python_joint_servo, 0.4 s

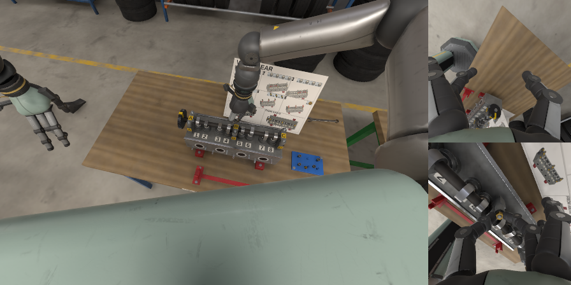R joints 99 31 -117 105 -67 2 -143, 497 -158 200, 0 -1 -100, 58 -82 0, 9, tips 0 -14 145, 23 79 145, 0 12 146, -23 81 144. L joints 125 65 -130 100 -80 12 -50, 490 452 315, 0 1 -100, 99 17 0, 83, tips 0 52 145, 23 -102 130, 0 -49 146, -23 -102 129. Torso joints 855. Base. Camera 117 -7 780, 44 -6 -90, -13 -99 0
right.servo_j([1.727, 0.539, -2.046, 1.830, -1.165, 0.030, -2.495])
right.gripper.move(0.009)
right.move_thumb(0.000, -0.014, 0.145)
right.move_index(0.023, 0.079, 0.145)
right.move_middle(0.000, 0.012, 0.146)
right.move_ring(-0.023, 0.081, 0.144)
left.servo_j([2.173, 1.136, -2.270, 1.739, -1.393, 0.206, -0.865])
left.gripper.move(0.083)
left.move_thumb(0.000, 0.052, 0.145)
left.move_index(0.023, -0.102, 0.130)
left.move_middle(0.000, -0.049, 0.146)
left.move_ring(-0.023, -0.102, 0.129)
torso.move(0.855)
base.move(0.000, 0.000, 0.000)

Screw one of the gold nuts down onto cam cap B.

right.servo_j([1.694, 0.549, -1.988, 1.821, -1.214, 0.021, -1.905])
right.gripper.move(0.000)
right.move_thumb(0.000, -0.008, 0.142)
right.move_index(0.023, 0.078, 0.145)
right.move_middle(0.000, 0.002, 0.143)
right.move_ring(-0.023, 0.080, 0.144)
left.servo_j([2.180, 1.136, -2.268, 1.738, -1.402, 0.211, -0.868])
left.gripper.move(0.084)
left.move_ring(-0.023, -0.102, 0.130)
torso.move(0.851)
